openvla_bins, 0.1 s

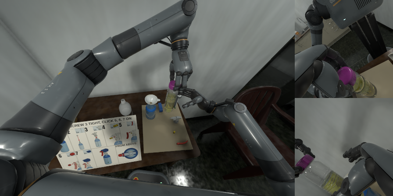R 175 -5 511, -100 5 -5, -8 -75 66, 96, tips 17 -13 122, 29 106 123, 6 107 125, -18 107 121. L 120 -61 434, 1 67 75, -21 -73 65, 38, tips 16 -19 123, 26 -74 125, 6 -73 125, -14 -43 56. Base. Head 6 49. Camera 682, 0 -66 -75

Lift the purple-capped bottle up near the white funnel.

122 129 129 126 129 127 251 128 128 128 128 128 128 128 128 128 128 128 128 128 128 128 128 128 128 62 128 128 128 128 128 128 128 128 128 128 128 128 128 128 128 128 128
